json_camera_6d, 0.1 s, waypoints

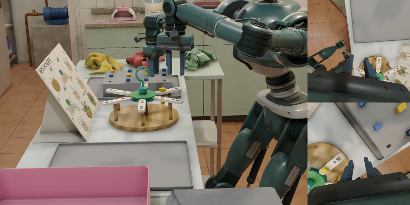R 2 -124 2130, 3 95 32, 45 -30 85, 32. L 72 -102 1660, 3 95 32, -95 -7 29, 30. Base. Camera 697, -3 -95 -32
{"right": {"position": [0.002, -0.124, 2.130], "rotation": [-0.895, -0.120, 0.429, 0.445, -0.295, 0.845], "gripper": 0.032}, "left": {"position": [0.072, -0.102, 1.660], "rotation": [-0.300, 0.315, -0.900, -0.953, -0.070, 0.293], "gripper": 0.030}, "base": [0.000, 0.000, 0.000]}

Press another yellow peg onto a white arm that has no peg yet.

{"right": {"position": [-0.021, -0.150, 2.251], "rotation": [-0.354, -0.300, 0.886, 0.935, -0.143, 0.325], "gripper": 0.032}, "left": {"position": [0.072, -0.102, 1.660], "rotation": [-0.302, 0.314, -0.900, -0.953, -0.070, 0.295], "gripper": 0.030}, "base": [0.000, 0.000, 0.001]}
